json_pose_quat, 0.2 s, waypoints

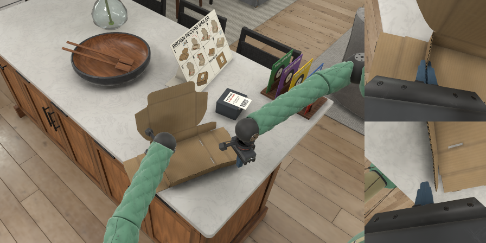R 638 -20 974, 1 0 -100, 98 -19 1, 0. L 875 227 953, 44 -7 -90, -16 -99 -1, 2. Base. Camera 142 614 2049, 56 -39 -73, -58 -82 0
{"right": {"position": [0.638, -0.020, 0.974], "rotation": [0.002, 0.772, 0.636, 0.003], "gripper": 0.000}, "left": {"position": [0.875, 0.227, 0.953], "rotation": [0.015, 0.970, -0.078, 0.228], "gripper": 0.002}, "base": [0.000, 0.000, 0.000]}

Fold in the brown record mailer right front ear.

{"right": {"position": [0.657, -0.030, 0.941], "rotation": [0.001, 0.772, 0.635, -0.001]}, "left": {"position": [0.874, 0.227, 0.946], "rotation": [0.017, 0.973, -0.082, 0.215], "gripper": 0.000}}
